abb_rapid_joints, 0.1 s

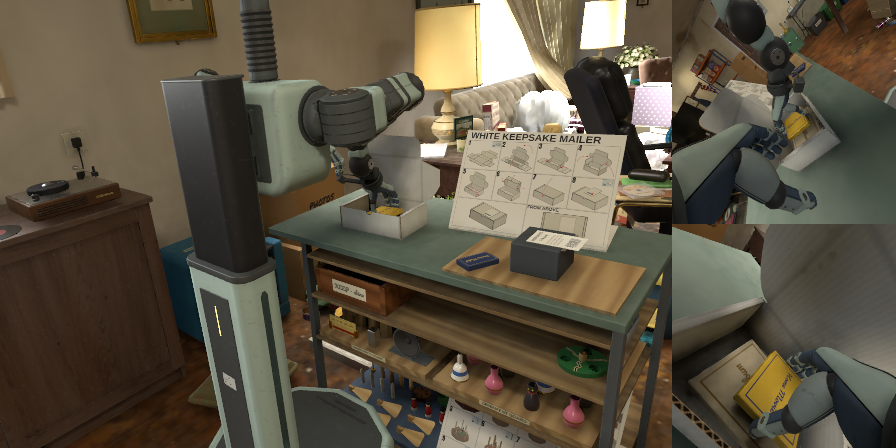R joints 96 -8 54 90 58 32 8, 485 43 767, 2 -1 -100, 100 3 2, 77, tips 12 -3 104, 17 88 104, 3 86 105, -11 87 103. L joints 117 63 45 107 30 -27 -114, 453 230 877, 2 -8 -100, -26 96 -8, 64, tips 12 -1 105, 17 -78 105, 3 -78 105, -11 -78 102. Torso joints 701. Base. Camera -669 -870 1283, 67 65 -35, 67 -74 -9
T_ROB_R: MoveAbsJ [95.8,-8.1,53.7,90.4,58.2,32.4,8.1], vmax, fine, tool0;
T_ROB_R: g_MoveTo 77.4;
T_ROB_R: Set_thumb [12.1,-2.9,104.4];
T_ROB_R: Set_index [17.1,88.1,104.4];
T_ROB_R: Set_middle [3.4,86.2,105.1];
T_ROB_R: Set_ring [-10.9,86.8,102.7];
T_ROB_L: MoveAbsJ [117.1,62.9,45.4,106.7,29.7,-27.1,-113.7], vmax, fine, tool0;
T_ROB_L: g_MoveTo 64.1;
T_ROB_L: Set_thumb [12.1,-0.9,104.5];
T_ROB_L: Set_index [17.5,-77.6,105.2];
T_ROB_L: Set_middle [3.3,-77.5,105.2];
T_ROB_L: Set_ring [-10.8,-78.3,102.4];
Set_torso [701.0];
Set_base [0.0,0.0,0.0];

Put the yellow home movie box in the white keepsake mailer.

T_ROB_R: MoveAbsJ [94.0,-8.7,52.2,88.6,56.4,33.4,7.3], vmax, fine, tool0;
T_ROB_R: g_MoveTo 62.6;
T_ROB_R: Set_thumb [13.0,29.9,103.3];
T_ROB_R: Set_index [16.5,74.6,107.6];
T_ROB_R: Set_middle [3.7,71.7,105.0];
T_ROB_R: Set_ring [-10.8,82.4,103.1];
T_ROB_L: MoveAbsJ [117.1,62.9,45.4,106.7,29.8,-27.1,-113.7], vmax, fine, tool0;
T_ROB_L: g_MoveTo 64.0;
T_ROB_L: Set_thumb [12.2,-1.0,104.5];
T_ROB_L: Set_index [17.4,-77.8,105.1];
T_ROB_L: Set_middle [3.4,-77.3,105.2];
T_ROB_L: Set_ring [-10.8,-78.5,102.4];
